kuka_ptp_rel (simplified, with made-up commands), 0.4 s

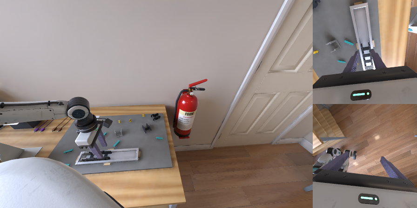R joints -10 109 29 117 -65 97 -145, 341 -378 294, 0 0 -100, 0 -100 0, 128. L joints 80 104 -99 133 79 -74 -25, 254 416 66, 0 0 -100, -83 -56 0, 48. Torso joints 336. Base. Head 31 37. Camera 144 45 559, 68 42 -60, 52 -85 0

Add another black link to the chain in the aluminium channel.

R: PTP_REL {A1 0.00, A2 -0.11, A3 -0.06, A4 0.07, A5 -0.11, A6 -0.03, A7 0.01}
L: PTP_REL {A1 3.04, A2 1.97, A3 -0.03, A4 -13.69, A5 4.95, A6 -0.86, A7 -29.12}
L: GRIP(56.8)
